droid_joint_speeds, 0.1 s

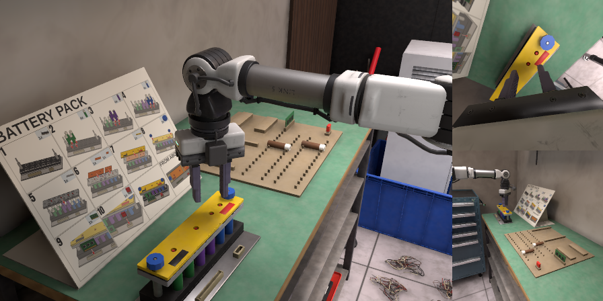R joints -77 102 91 86 78 90 39, 718 308 131, 0 0 -100, -75 -66 0, 40. Torso joints 614. Base. Camera 445 924 557, 33 -83 -45, -93 -37 0

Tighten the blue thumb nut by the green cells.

[0.03, 0.06, 0.12, -0.25, -0.09, -0.05, -1.62, 0.63, 0.000, 0.000, 0.000, 0.00]
